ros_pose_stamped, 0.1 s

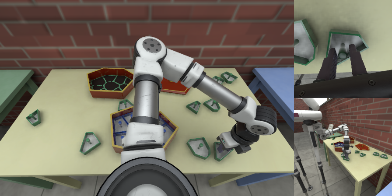R 438 -315 37, 0 0 -100, 19 -98 0, 24. Base. Head 0 50. Camera 247 0 583, 65 0 -76, 0 -100 0
pose: {position: {x: 0.4378, y: -0.3155, z: 0.0370}, orientation: {x: -0.996, y: -0.093, z: 0.002, w: 0.002}}
gripper: {position: 0.0237}
base: {forward: 0.0000, left: 0.0000, turn_left: 0.000}
head: {pan: 0.001, tilt: 0.869}

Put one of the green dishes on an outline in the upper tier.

gripper: {position: 0.0000}
base: {forward: 0.0000, left: 0.0001, turn_left: 0.000}
